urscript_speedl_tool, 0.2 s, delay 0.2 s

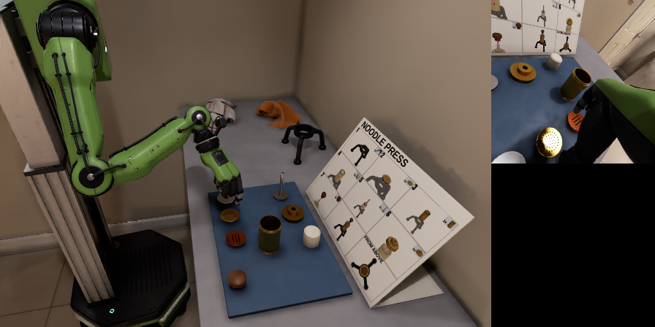R -46 593 687, 0 100 0, 66 0 -75, 46, tips 15 5 124, 15 88 125, 6 44 75, -10 40 66. Base. Camera 701, 0 58 81, 100 0 0

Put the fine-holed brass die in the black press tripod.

speedl(in_tool([0.007, 0.004, 0.125, 0.00, -0.01, -0.48]), a=5)
rq_move(132)
set_thumb([0.000, 0.000, 0.000])
set_index([0.000, 0.000, 0.000])
set_middle([0.000, 0.000, 0.000])
set_ring([0.000, 0.000, 0.000])
set_base([0.000, 0.000, 0.00])
